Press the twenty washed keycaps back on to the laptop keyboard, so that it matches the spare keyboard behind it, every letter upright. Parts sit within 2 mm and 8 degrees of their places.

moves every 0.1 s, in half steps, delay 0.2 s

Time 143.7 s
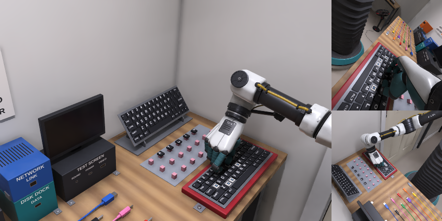C529 R544633412500600500435500424013t518527607i517567608m507544572r491540563l479540555e602579368

R494486485493500506500l500500502
R487490475490500509500
R484498471492500508500i500499500l500500502
R491504482
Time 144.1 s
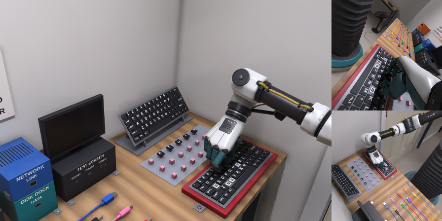C529 R543631410497600497436496424013t517527606i517567608m506544574r491540566l478540558e603578369

R496508493498500501500
R499508498l500499501
R499504498
hold
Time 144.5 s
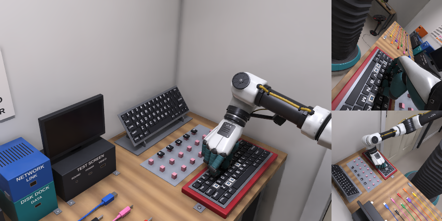C529 R541633407495600493436491424013t517527606i517567608m506544574r491540566l478540559e603579368

Rt500500501
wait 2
R499490498
R499482498500502500500
R496474499500512500500
